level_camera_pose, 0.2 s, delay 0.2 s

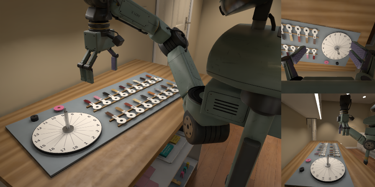R -120 265 650, 0 100 0, -53 0 -85, 120. Base. Camera 518, 1 45 89, 100 -3 0
R470566412500600500447500415120 B500500500

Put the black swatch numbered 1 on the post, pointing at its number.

R470568414500600500446500416080
